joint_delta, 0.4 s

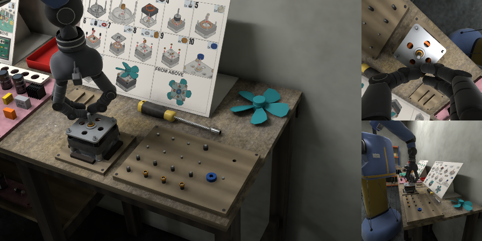R joints 114 15 -111 118 -66 14 9, 600 49 62, -1 0 -100, -100 -5 1, 0, tips 0 -12 159, 15 7 158, -15 13 160. Torso joints 575. Camera 787 -917 766, 2 79 -62, 99 -9 -7

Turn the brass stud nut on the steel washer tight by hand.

R482504524501472494818501t500517488i500490495m500482491 T499
